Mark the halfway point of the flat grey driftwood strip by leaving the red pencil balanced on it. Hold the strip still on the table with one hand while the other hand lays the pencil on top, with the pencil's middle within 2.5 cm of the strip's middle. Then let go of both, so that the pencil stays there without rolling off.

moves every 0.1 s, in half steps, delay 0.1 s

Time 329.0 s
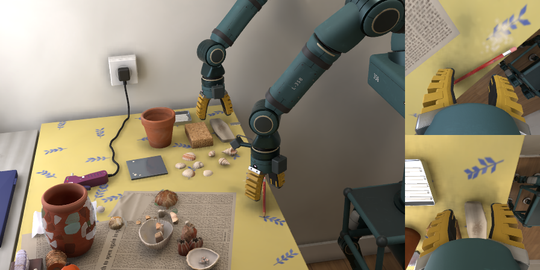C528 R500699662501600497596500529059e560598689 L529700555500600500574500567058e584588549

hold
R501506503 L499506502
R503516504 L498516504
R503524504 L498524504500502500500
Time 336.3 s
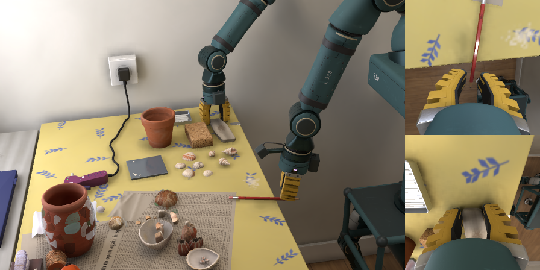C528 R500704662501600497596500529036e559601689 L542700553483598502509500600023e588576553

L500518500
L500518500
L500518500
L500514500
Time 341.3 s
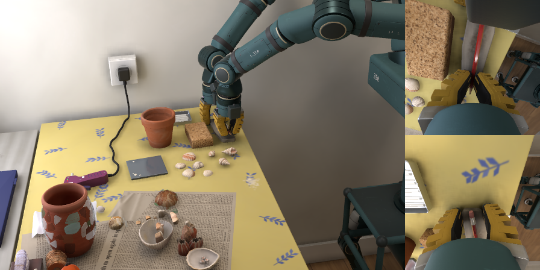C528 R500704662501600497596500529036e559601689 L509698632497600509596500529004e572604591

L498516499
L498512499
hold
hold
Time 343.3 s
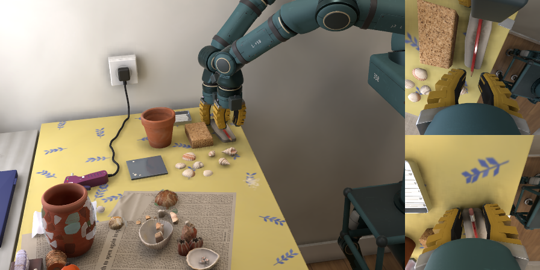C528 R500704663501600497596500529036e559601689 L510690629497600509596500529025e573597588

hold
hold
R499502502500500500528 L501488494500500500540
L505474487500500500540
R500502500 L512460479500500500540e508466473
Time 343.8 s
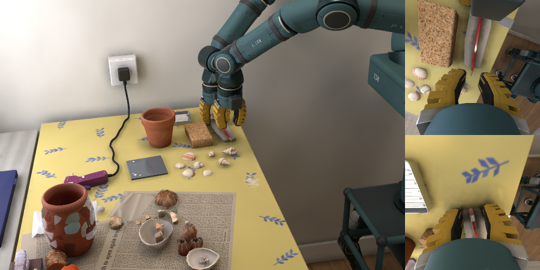C528 R500704663501600497596500529036e559601689 L510689629498600509596500529025e573596588

L520452472500500500540
L526448464500500500540
R500496500 L532450458500500500521
R500484500 L537454454
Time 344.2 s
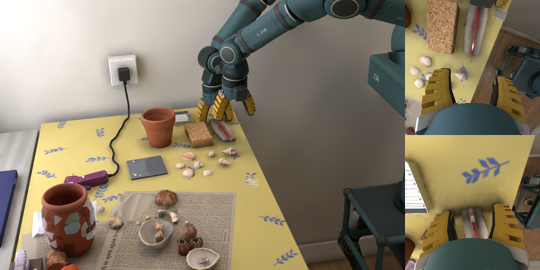C528 R500704663501600497596500529062e559601689 L514680623497600509596500529066e576586581

R500466500 L538460455
R502446496 L539466458
R505434496 L536470463
R510426494 L526480473
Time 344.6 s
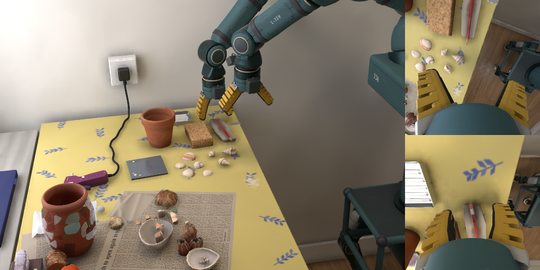C528 R500697662501600497596500529062e561596690 L522671614497600509596500529087e583574572

R513420493 L518488480
R516428491 L510494490
R518440492
R516454493
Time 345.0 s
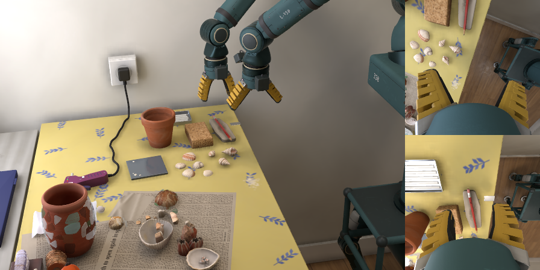C528 R503681661500600497596501529062e565584691 L527668609497600509596500529087e586570568

R510468494
R505484496
hold
hold
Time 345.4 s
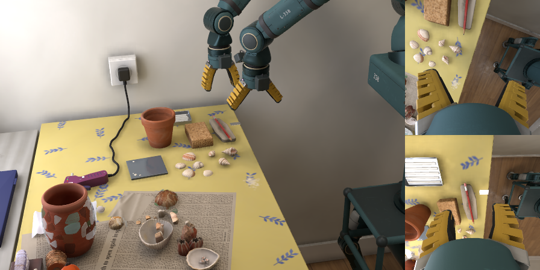C528 R505674660501600497596500529062e568578692 L527668609497600509596500529087e586570568

R500500500
hold
hold
hold
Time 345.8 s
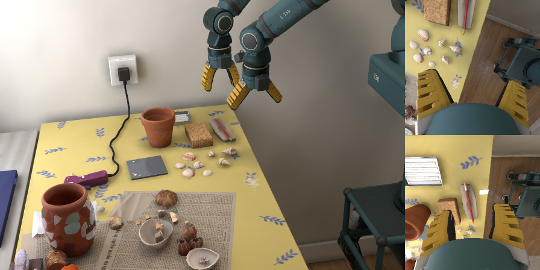C528 R505674660501600497596500529062e568578692 L527668609497600509596500529087e586570568

hold
hold
hold
hold
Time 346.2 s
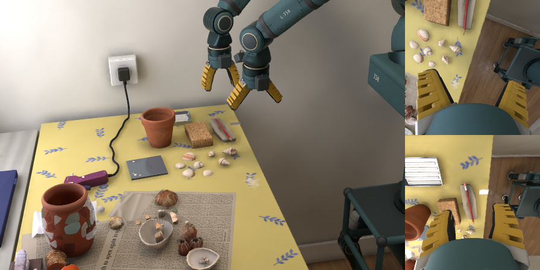C528 R505674660501600497596500529062e568578692 L527668609497600509596500529087e586570568

done
